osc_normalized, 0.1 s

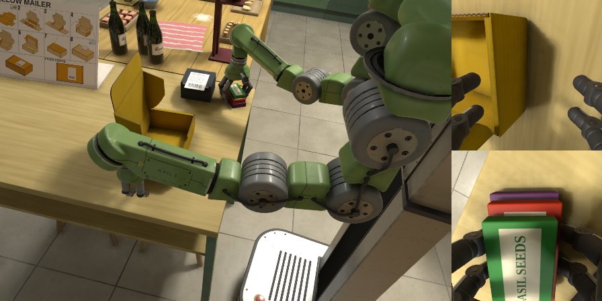R 475 -379 796, 0 0 -100, 77 64 0, 52, tips 19 -35 146, 18 33 146, -18 33 146, -18 -35 147. L 564 174 865, 10 -49 -87, -16 85 -50, 90, tips 18 53 147, 18 -53 147, -18 -53 147, -18 53 147. Base. Camera 219 668 1538, 17 -69 -70, -94 -33 9

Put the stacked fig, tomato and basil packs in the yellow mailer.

[0.001, 0.000, 0.075, 0.000, 0.000, 0.000, 0.40, 0.000, 0.000, 0.000, 0.000, 0.000, 0.000, 0.000, 0.000, 0.000, 0.000, 0.000, 0.000, 0.000, 0.000, 0.000, 0.000, 0.000, 0.000, -0.42, 0.000, 0.000, 0.000, 0.000, 0.000, 0.000, 0.000, 0.000, 0.000, 0.000, 0.000, 0.000, 0.000, 0.000, 0.000]
